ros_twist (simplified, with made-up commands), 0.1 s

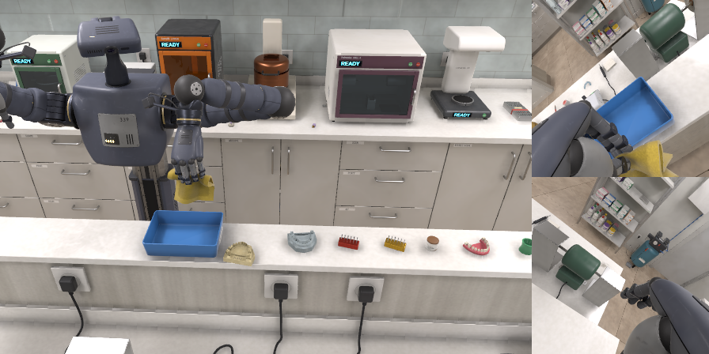R 511 -123 535, 0 0 -100, 100 0 0, 96, tips 15 -12 123, 21 106 124, 4 106 125, -13 107 122, -28 104 102. L 452 289 390, -14 0 -99, -99 1 14, 0, tips 11 -36 124, 21 -50 126, 4 -52 128, -13 -47 122, -28 -49 109. Camera 1392 542 1026, -83 -4 -55, -5 100 0

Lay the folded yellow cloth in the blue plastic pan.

right_twist: {linear: {x: 0.000, y: 0.000, z: 0.000}, angular: {x: 0.00, y: 0.00, z: 0.00}}
right_gripper: {position: 0.096}
right_thumb: {thumb_x: 0.000, thumb_y: 0.000, thumb_z: 0.000}
right_index: {index_x: 0.000, index_y: 0.000, index_z: 0.000}
right_middle: {middle_x: 0.000, middle_y: 0.000, middle_z: 0.000}
right_ring: {ring_x: 0.000, ring_y: 0.000, ring_z: 0.000}
right_little: {little_x: 0.000, little_y: 0.000, little_z: 0.000}
left_twist: {linear: {x: 0.007, y: -0.008, z: -0.101}, angular: {x: -0.02, y: 0.35, z: -0.01}}
left_gripper: {position: 0.000}
left_thumb: {thumb_x: 0.000, thumb_y: 0.000, thumb_z: 0.000}
left_index: {index_x: 0.000, index_y: 0.000, index_z: 0.000}
left_middle: {middle_x: 0.000, middle_y: 0.000, middle_z: 0.000}
left_ring: {ring_x: 0.000, ring_y: 0.000, ring_z: 0.000}
left_little: {little_x: 0.000, little_y: 0.000, little_z: 0.000}
